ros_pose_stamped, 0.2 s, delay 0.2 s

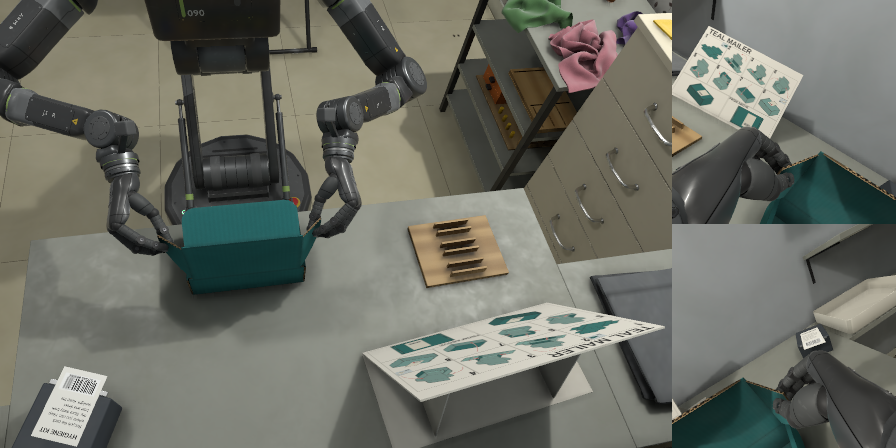R 602 -124 970, 55 69 -48, 78 -63 -1, 0, tips 15 39 124, 21 53 125, 4 52 126, -13 51 122, -27 49 109. L 601 149 971, 55 -68 -48, -77 -64 1, 0, tips 15 -41 124, 21 -55 125, 4 -54 125, -12 -52 121, -28 -51 109. Base. Camera 1074 31 1800, -49 16 -86, 16 98 9
right_pose: {position: {x: 0.6020, y: -0.1243, z: 0.9703}, orientation: {x: -0.777, y: -0.368, z: -0.460, w: 0.224}}
right_gripper: {position: 0.0000}
right_thumb: {thumb_x: 0.0154, thumb_y: 0.0393, thumb_z: 0.1241}
right_index: {index_x: 0.0206, index_y: 0.0527, index_z: 0.1249}
right_middle: {middle_x: 0.0039, middle_y: 0.0517, middle_z: 0.1257}
right_ring: {ring_x: -0.0127, ring_y: 0.0509, ring_z: 0.1217}
right_little: {little_x: -0.0271, little_y: 0.0490, little_z: 0.1093}
left_pose: {position: {x: 0.6008, y: 0.1488, z: 0.9711}, orientation: {x: 0.780, y: -0.365, z: 0.459, w: 0.220}}
left_gripper: {position: 0.0000}
left_thumb: {thumb_x: 0.0149, thumb_y: -0.0414, thumb_z: 0.1244}
left_index: {index_x: 0.0207, index_y: -0.0549, index_z: 0.1255}
left_middle: {middle_x: 0.0044, middle_y: -0.0544, middle_z: 0.1254}
left_ring: {ring_x: -0.0117, ring_y: -0.0520, ring_z: 0.1210}
left_little: {little_x: -0.0279, little_y: -0.0512, little_z: 0.1087}
base: {forward: 0.0000, left: 0.0000, turn_left: 0.000}

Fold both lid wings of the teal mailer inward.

right_pose: {position: {x: 0.5902, y: -0.0987, z: 0.9691}, orientation: {x: -0.825, y: -0.234, z: -0.492, w: 0.147}}
right_thumb: {thumb_x: 0.0167, thumb_y: 0.0552, thumb_z: 0.1174}
right_index: {index_x: 0.0199, index_y: 0.0455, index_z: 0.1218}
right_middle: {middle_x: 0.0049, middle_y: 0.0438, middle_z: 0.1220}
right_ring: {ring_x: -0.0125, ring_y: 0.0484, ring_z: 0.1209}
right_little: {little_x: -0.0272, little_y: 0.0498, little_z: 0.1093}
left_pose: {position: {x: 0.5890, y: 0.1232, z: 0.9686}, orientation: {x: 0.829, y: -0.232, z: 0.489, w: 0.140}}
left_thumb: {thumb_x: 0.0159, thumb_y: -0.0574, thumb_z: 0.1184}
left_index: {index_x: 0.0205, index_y: -0.0463, index_z: 0.1224}
left_middle: {middle_x: 0.0045, middle_y: -0.0521, middle_z: 0.1246}
left_ring: {ring_x: -0.0118, ring_y: -0.0486, ring_z: 0.1192}
base: {forward: -0.0001, left: 0.0001, turn_left: 0.000}
